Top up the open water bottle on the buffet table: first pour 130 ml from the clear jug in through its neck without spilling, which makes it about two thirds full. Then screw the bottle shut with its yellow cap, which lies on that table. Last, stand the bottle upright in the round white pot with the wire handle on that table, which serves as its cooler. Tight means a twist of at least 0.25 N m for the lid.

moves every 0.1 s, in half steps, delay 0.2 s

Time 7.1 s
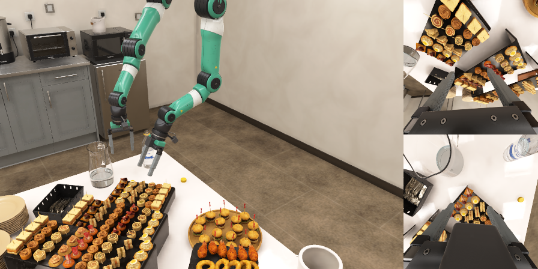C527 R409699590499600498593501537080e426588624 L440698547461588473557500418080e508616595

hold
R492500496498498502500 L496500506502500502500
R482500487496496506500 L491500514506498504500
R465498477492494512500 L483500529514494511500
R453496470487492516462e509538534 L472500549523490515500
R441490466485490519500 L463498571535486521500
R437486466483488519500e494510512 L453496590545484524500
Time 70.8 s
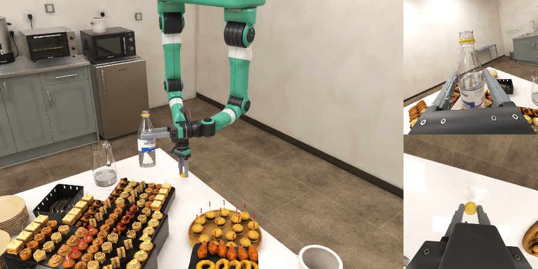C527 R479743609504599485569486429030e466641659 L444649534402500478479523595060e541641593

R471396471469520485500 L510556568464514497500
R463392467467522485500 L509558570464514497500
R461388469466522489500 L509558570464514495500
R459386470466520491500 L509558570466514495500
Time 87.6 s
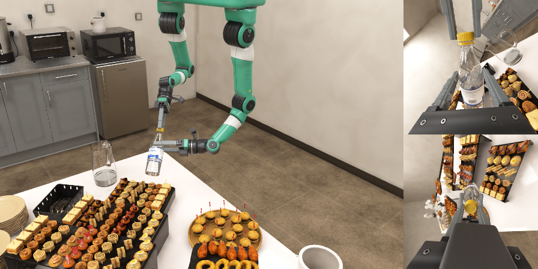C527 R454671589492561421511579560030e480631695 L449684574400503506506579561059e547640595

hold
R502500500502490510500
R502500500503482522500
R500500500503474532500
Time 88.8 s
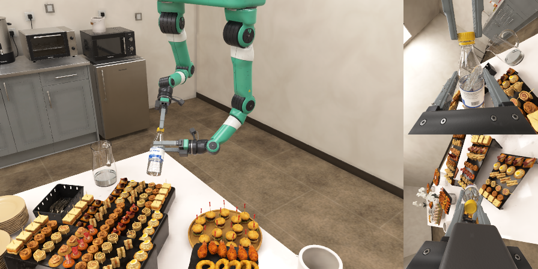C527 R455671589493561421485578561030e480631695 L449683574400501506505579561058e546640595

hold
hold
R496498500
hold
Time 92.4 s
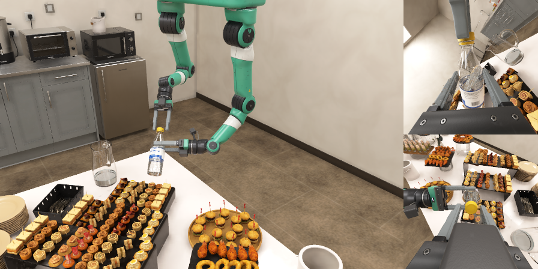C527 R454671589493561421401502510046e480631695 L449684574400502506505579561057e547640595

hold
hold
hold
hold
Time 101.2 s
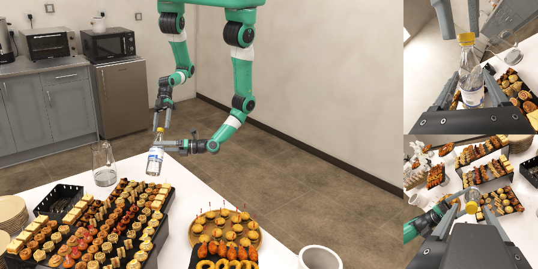C527 R454671589493561421420544541060e480631695 L449684574400503506506579561056e547640595

R500488512500498504500 L496502512528500497500
R498486510500494508500 L493502514536500497500
R496486508497492514500 L493504518540500497500
R494486506497488518500 L493504518540500497500
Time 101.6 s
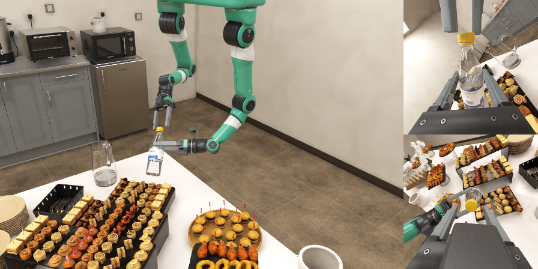C527 R455669591493561421419543540060e482630696 L449684575400503506506573568056e547640595

R492486502495484524500 L493504518540500497500
R488488496495482528500 L493504518540500497500
R488490492495478534500 L493504516542500496500
R486490487495476536500 L493504518542500496500
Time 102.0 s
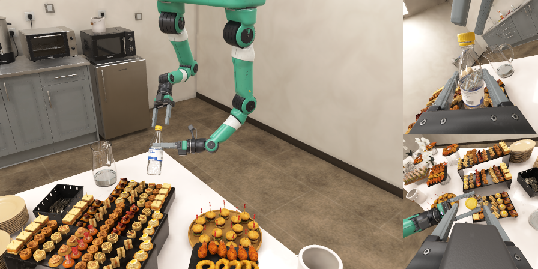C527 R454667592492559420414536535060e485629696 L448685578400503507507556583056e547640594

R486490487493476536500 L493502518542500498500
R486490487493478534500 L495504518542500498500
R488492490493480530500 L493502516542500498500
R490492490495484526500 L493504516540500495500
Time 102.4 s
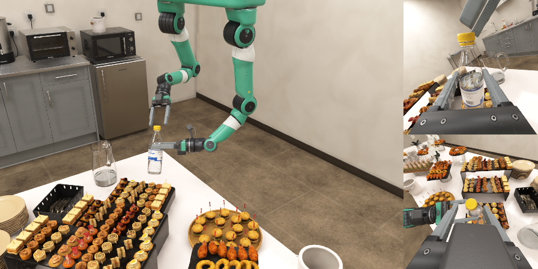C527 R451665590492554416404517521060e488629694 L446686581400504508508531595056e547640593

R492494492497486522500 L493502516538500497500
R494496494497490516500 L495502514530500497500
R496498496498492510500 L498500510522500499504
R498498498500496506500
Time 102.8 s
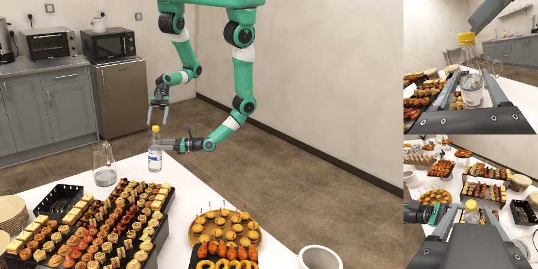C527 R450664588492551414401504511060e490630691 L445686584400504508509508599056e547640591

hold
L500500500
R500500500500500500500
hold
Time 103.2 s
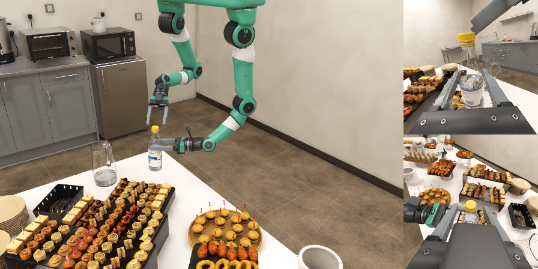C527 R450664588493550414400500509060e490630690 L445686585400504509509501600056e547640591

hold
L500498500502500500500
hold
hold
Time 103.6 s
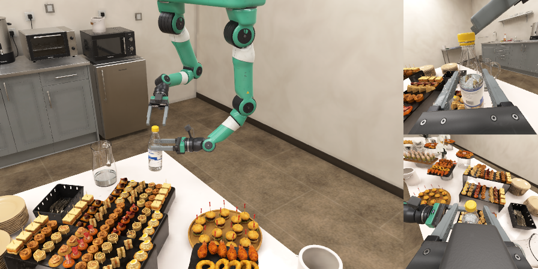C527 R450664588493550414400500509060e490630690 L445687585400503509509501600056e547640591

hold
R498504494
R498508488
R497516476
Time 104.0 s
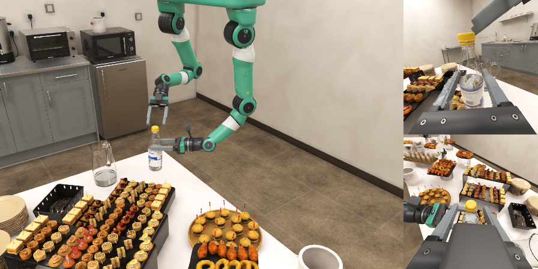C527 R450664588493550414400500509060e490630690 L445687585400504509509500600056e547640591

R495518468
R495520468
R495514474
R499510486
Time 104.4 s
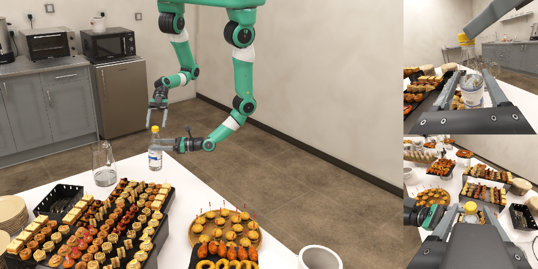C527 R449666584493550414400500509060e487632689 L445687585400504509509500600056e547640591

hold
hold
hold
R500500500500500500460
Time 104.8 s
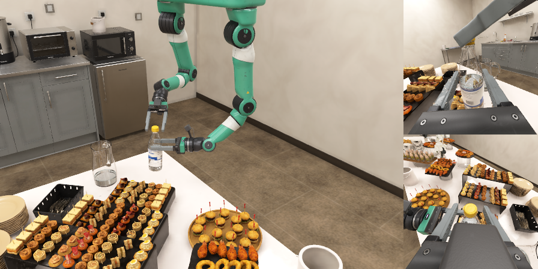C527 R449668582493550414400500509060e483633688 L445687585400504509509500600056e547640591

R500500500500500500460
R500500500500500500460
R498500500500500500460
R498500500500500500466
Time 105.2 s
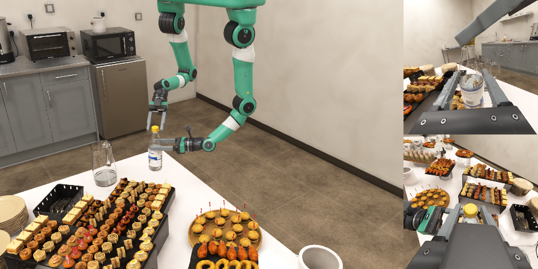C527 R449668582493550414400500509041e483633688 L445687585400504509509500600056e547640591

hold
hold
hold
B500500502
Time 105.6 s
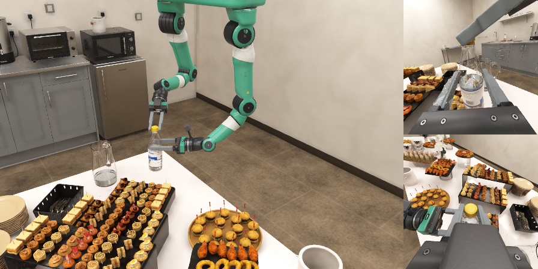C527 R449668582493550414400500508030e483633688 L445687585400504509509500600056e547640591

B500500509
B500500519
B501499530
B501499540
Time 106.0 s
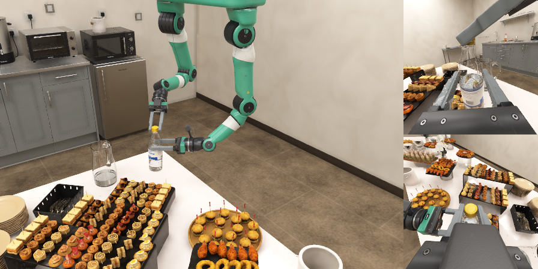C527 R449668581494550414400500507030e483633687 L446687584400504507507500600056e547640591

B501499549
B501499558
B502499565
B502499571
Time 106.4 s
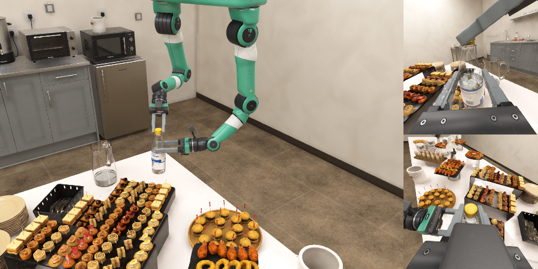C527 R454668575505550414400500495030e476633685 L450687577400504495495500600056e550640596

B502499576
R500500500 B502499581
B502499583
B502499584
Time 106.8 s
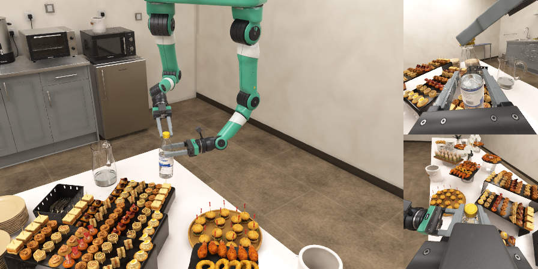C527 R463668567520550416403500477030e463633678 L459687569403504477477500597056e553640606

B502499584
B502499583
B502499580
B502499576
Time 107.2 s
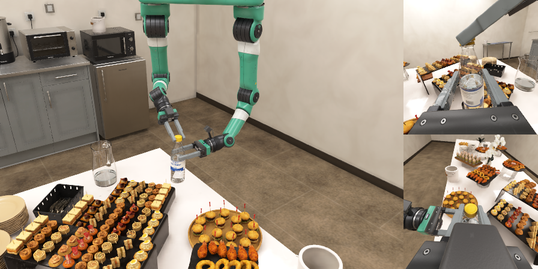C527 R479668558542550424413500451030e450633667 L474687559413504452452500588056e555640619

B502499571
B501499565
B501499557
B501499548
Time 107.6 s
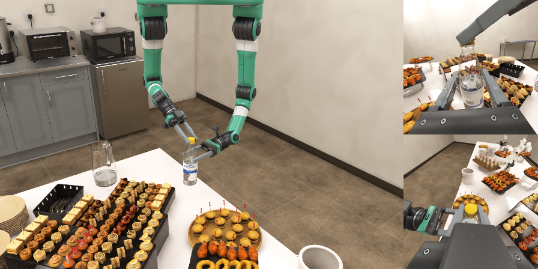C527 R491668555556550434424500436030e440633654 L486687554423504436436500577056e554640631

B501499539
B501500529
B500500518
B500500508
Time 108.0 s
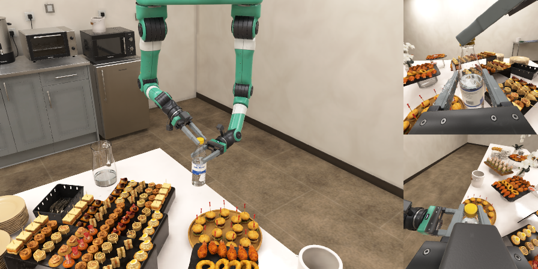C527 R501668554565550443435500424030e436633645 L496687553434504425425500566056e551640638

B500499506
B500499513
B500499523
B500500534
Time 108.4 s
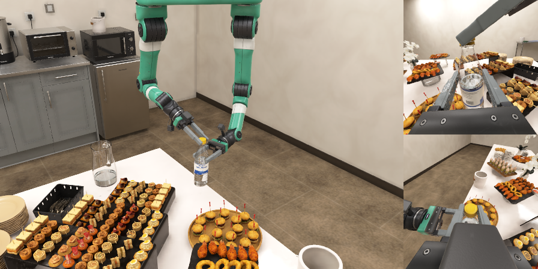C527 R503668554567550445437500423030e435633643 L498687553436504423423500564056e551640640

B500499544
B500499553
B500498561
B500498568
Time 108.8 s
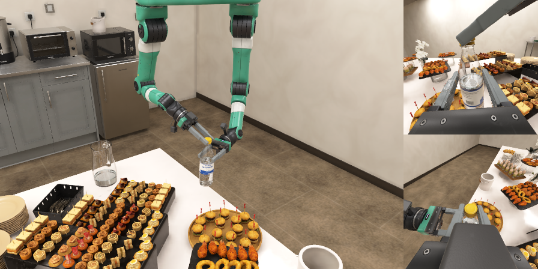C527 R510668555573550453445500416030e433633637 L505687553445504416416500555056e548640645

B500498573
B500498578
B500498581
B501497584
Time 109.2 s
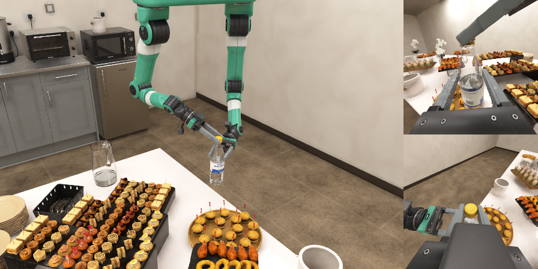C527 R520668557580550466461500408030e430633624 L516687555460504408408500540056e542640654

B501497584
B500498584
B500498582
B500498579
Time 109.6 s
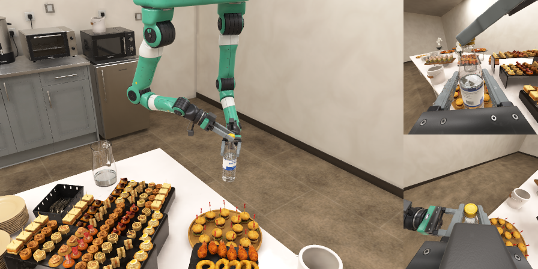C527 R535668565586550488487500401030e431633607 L532687561486504401401500514056e532640663

B500498574
B500498568
B500498561
B500498553
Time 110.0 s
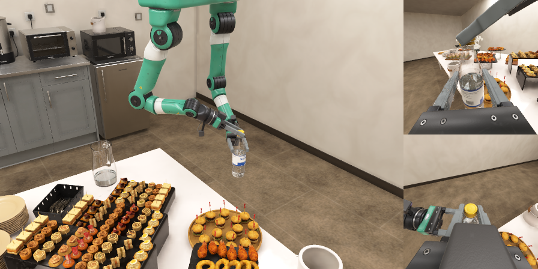C527 R546668575586550508509500400030e435633592 L543687570509504400400500491056e521640669

B500499544
B500499535
B500500525
B500500515
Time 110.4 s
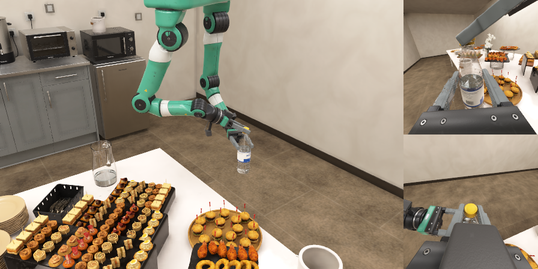C527 R552668582584550520524500403030e440633582 L550687577523504403403500477056e512640672

B500500507
B500499508
B500499516
B499500527
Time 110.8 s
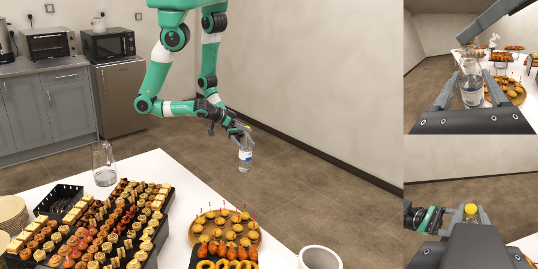C527 R553668584583550524528500404030e442633579 L551687580527504404404500473056e510640673

B499500538
B499499548
B499499556
B498499563
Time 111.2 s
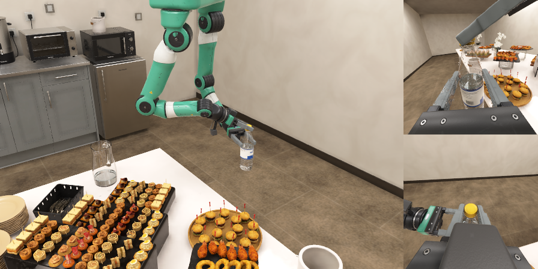C527 R555668589581550531536500407030e444633575 L554687585535504406406500465056e506640673

B498499570
B498498576
B499498580
B499499582
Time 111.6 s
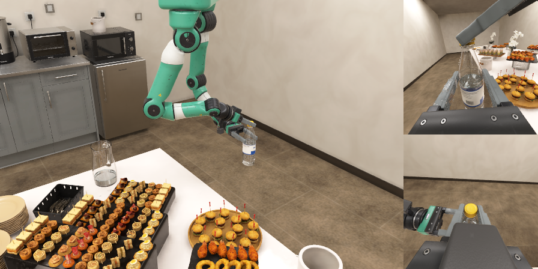C527 R559668601574550546553500415030e452633567 L559687596552504415415500448056e495640674

B498499584
B498499584
B498498583
B498498580
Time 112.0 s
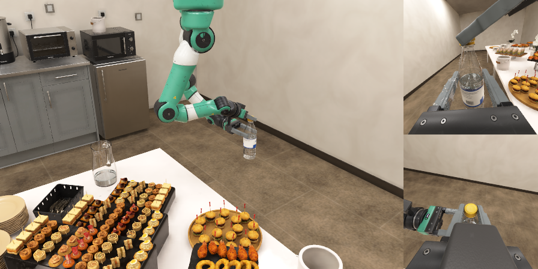C527 R561668614563550560569500428030e464633558 L561687609569504427427500431056e481640672

B498499576
R500500500 B499499571
B499499565
B499499558
